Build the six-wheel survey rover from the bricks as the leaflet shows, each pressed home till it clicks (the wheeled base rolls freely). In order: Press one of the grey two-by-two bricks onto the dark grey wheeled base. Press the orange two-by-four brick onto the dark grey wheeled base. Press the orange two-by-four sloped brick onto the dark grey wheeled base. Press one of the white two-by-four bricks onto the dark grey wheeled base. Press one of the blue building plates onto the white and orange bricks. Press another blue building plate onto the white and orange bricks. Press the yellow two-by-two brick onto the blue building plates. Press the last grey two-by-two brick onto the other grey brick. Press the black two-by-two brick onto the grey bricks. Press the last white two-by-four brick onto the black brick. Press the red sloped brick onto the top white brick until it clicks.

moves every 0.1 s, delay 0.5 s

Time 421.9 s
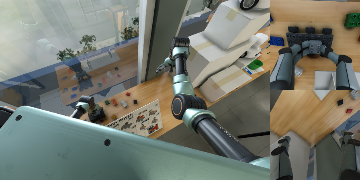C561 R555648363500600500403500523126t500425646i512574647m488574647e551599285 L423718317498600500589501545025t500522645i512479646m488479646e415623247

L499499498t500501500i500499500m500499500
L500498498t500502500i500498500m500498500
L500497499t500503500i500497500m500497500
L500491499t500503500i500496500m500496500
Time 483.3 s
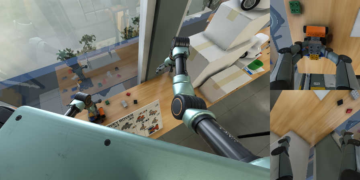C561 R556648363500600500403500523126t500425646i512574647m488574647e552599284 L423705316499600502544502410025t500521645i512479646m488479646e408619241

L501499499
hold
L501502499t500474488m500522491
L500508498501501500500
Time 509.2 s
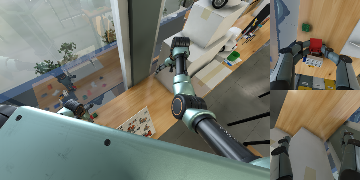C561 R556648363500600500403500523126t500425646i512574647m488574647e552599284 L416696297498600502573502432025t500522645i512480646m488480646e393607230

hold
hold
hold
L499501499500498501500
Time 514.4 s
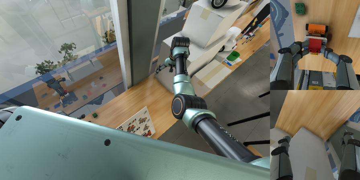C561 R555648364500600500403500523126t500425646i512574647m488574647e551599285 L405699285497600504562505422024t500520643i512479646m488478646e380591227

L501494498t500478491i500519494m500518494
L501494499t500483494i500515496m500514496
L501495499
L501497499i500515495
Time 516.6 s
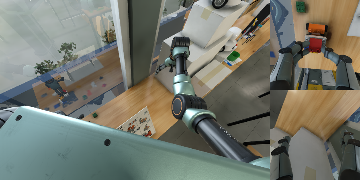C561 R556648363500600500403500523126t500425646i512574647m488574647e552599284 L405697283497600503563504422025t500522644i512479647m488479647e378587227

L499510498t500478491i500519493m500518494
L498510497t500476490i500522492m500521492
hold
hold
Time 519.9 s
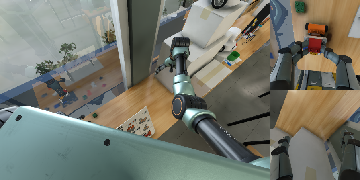C561 R555648363500600500403500523126t500425646i512574647m488574647e551599285 L404700284497600504563505423025t500520644i512478646m488478646e380591226

L497511497
L496513497
L496513497
hold
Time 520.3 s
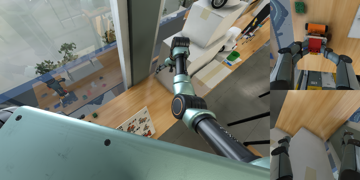C561 R555648363500600500403500523126t500425646i512574647m488574647e551599285 L405699284498600504563504423024t500520643i512478646m488478646e380591226

L495513497
hold
hold
L495508497
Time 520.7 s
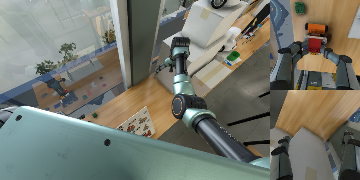C561 R555648364500600500403500523126t500425646i512574647m488574647e551599285 L405700285498600504563505423024t500519643i512478646m488478646e380591226

L495504497t500483494i500518495m500516495
L496500497t500494499i500506499m500506499
L498498498t500501500i500499500m500499500
L499497498t500502500i500498500m500498500
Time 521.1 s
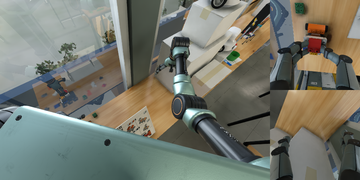C561 R555648364500600500403500523126t500425646i512574647m488574647e551599285 L405700285498600504563505423024t500519643i512478646m488478646e380591226

L500496499t500501499i500498500m500498500
L500488499498503499500
L500480500496506498500t500499499
L498482505497505498500
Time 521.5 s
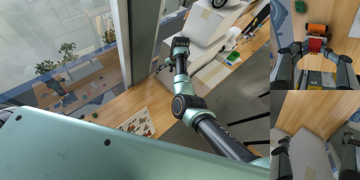C561 R556648363500600500403500523126t500425646i512574647m488574647e552598284 L405699284497600503563504423025t500520643i512478646m488478647e380590226

L496489510t500502501i500499500m500498500
L494496514t500503502
L494499515t500504502
L496502510i500499500
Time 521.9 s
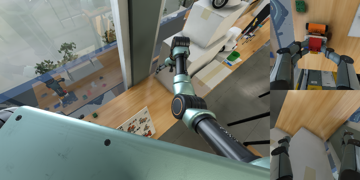C561 R556648363500600500403500523126t500425646i512574647m488574647e552599284 L404697283498600503562503422030t500523643i512476646m488476647e378587228

L499505504t500502501
L500508499
L500508499
L500508498
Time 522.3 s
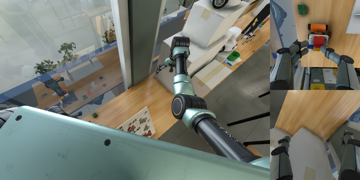C561 R556648363500600500403500523126t500425646i512574647m488574647e552599284 L403692287500600500559500419031t500523644i512475646m488475647e373581236

L500508498
L500507499t500502501
hold
Lt500504502
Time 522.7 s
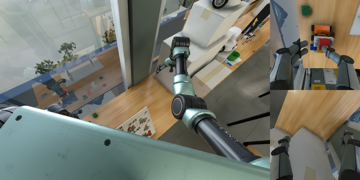C561 R556648363500600500403500523126t500425646i512574647m488574647e552599284 L401694290500600500559500419035t500526645i512474647m488474647e375585235

Lt500505503
Lt500505503
Lt500506503
L497502498
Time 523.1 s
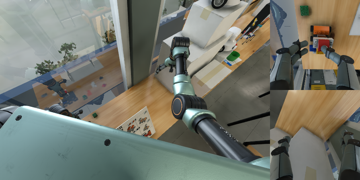C561 R556648363500600500403500523126t500425646i512574647m488574647e551599285 L401696291500600499559499419033t500524644i512474647m488474647e376588235

L497498498
L499495498t500506502
L501492498t500505502
L501485498t500501500
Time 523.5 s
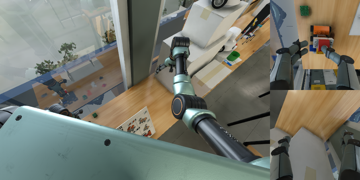C561 R556648363500600500403500523126t500425646i512574647m488574647e551599285 L402696291501600499559498419033t500525644i512474647m488474647e376588235

L504479497t500497499
L520480491
L538483484t500501499i500496500m500496500
L547484479t500511499i500488500m500488500
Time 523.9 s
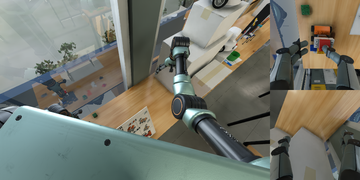C561 R556648363500600500403500523126t500425646i512574647m488574647e552599284 L401695290500600499559499419038t500529647i512474647m488474647e375585235

L547483478t500516499i500483500m500484499
L535487483m500487500
L523492489t500507500
L511497495
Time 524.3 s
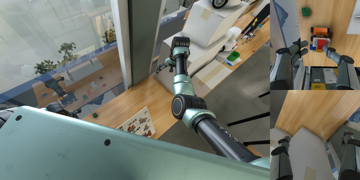C561 R556648363500600500403500523126t500425646i512574647m488574647e552599284 L402689290500600500559500419038t500529646i512474647m488474647e370577240

Li500499500
hold
hold
hold
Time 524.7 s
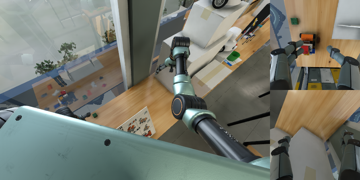C561 R556648363500600500403500523126t500425646i512574647m488574647e552599284 L422682282500600500559500419064t500542645i512460647m488460647e378586227

hold
L501499498
L501499498
L501499498
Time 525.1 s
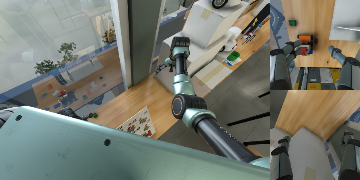C561 R556648363500600500403500523126t500425646i512574647m488574647e552599284 L424682280500600500559500419069t500544646i512457647m488458647e381589223

hold
hold
hold
hold
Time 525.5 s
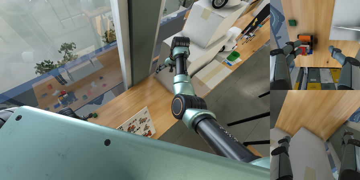C561 R556648363500600500403500523126t500425646i512574647m488574647e552599284 L424682280500600500559500419069t500544646i512457647m488458647e381589224

hold
hold
hold
hold
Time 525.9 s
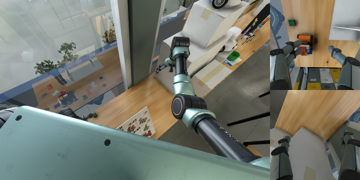C561 R556648363500600500403500523126t500425646i512574647m488574647e552599284 L424682280500600500559500419069t500544646i512457647m488458647e381589223

hold
hold
hold
hold
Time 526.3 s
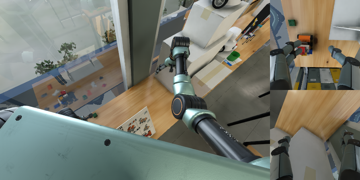C561 R556648363500600500403500523126t500425646i512574647m488574647e552599284 L424682280500600500559500419069t500544646i512457647m488458647e381589223

done
